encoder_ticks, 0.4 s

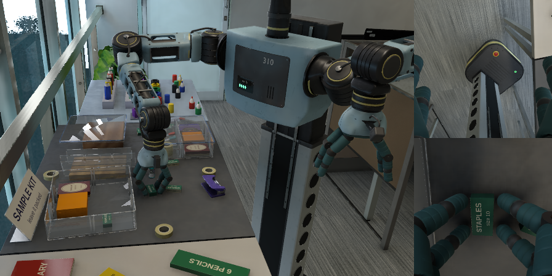R joints 91 40 -116 115 75 -67 -80, 402 -133 816, 6 -3 -100, -93 37 -7, 27, tips 19 -22 131, 19 22 131, -19 22 131, -19 -22 131. L joints 45 130 -33 135 -58 83 -30, 272 390 1063, 0 0 -100, 67 -74 0, 112, tips 19 66 131, 19 -66 131, -19 -66 131, -19 66 131. Torso joints 683. Base. Camera 985 691 1451, -63 -65 -42, -73 68 4
3078,2501,730,3352,2902,1281,1141,27,19,-22,131,19,22,131,-19,22,131,-19,-22,131,2557,3522,1672,3582,1387,2996,1704,112,19,66,131,19,-66,131,-19,-66,131,-19,66,131,683,0,0,2048

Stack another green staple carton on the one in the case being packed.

3076,2500,729,3349,2900,1282,1140,20,19,-18,131,19,17,131,-19,18,131,-19,-17,131,2554,3520,1673,3581,1386,2997,1705,112,19,66,131,19,-66,131,-19,-66,131,-19,66,131,683,0,0,2048
